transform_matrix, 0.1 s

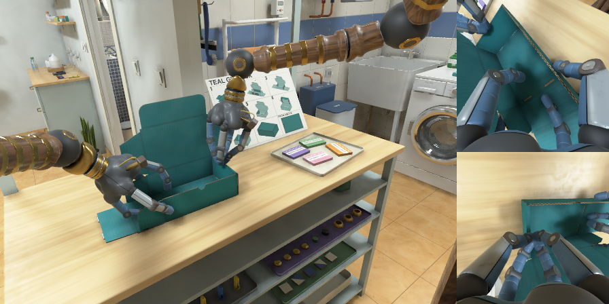R 617 -100 956, 1 26 -97, 74 64 18, 0, tips 0 -7 178, 11 1 181, 1 10 181, -9 3 178. L 619 118 907, -2 -68 -73, -100 3 0, 145, tips 0 69 179, 35 0 179, 1 -95 181, -43 -1 179. Base. Camera -67 329 1377, 75 -49 -44, -57 -82 -4
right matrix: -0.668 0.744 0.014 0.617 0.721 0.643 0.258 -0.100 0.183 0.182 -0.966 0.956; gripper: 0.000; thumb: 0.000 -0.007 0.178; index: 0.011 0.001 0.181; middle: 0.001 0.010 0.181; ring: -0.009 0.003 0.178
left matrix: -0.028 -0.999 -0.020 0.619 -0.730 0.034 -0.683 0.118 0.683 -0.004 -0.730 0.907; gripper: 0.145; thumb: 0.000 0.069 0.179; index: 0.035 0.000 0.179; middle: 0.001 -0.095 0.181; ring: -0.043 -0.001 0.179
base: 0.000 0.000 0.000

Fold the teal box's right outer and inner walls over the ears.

right matrix: -0.668 0.744 0.010 0.616 0.721 0.645 0.253 -0.095 0.182 0.176 -0.967 0.949; gripper: 0.018; thumb: 0.000 -0.026 0.179; index: 0.023 0.000 0.177; middle: 0.000 0.024 0.179; ring: -0.025 0.000 0.178
left matrix: -0.023 -1.000 -0.022 0.620 -0.716 0.031 -0.697 0.117 0.697 0.000 -0.717 0.903; gripper: 0.130; thumb: 0.000 0.062 0.179; middle: 0.000 -0.088 0.183; ring: -0.054 -0.001 0.181
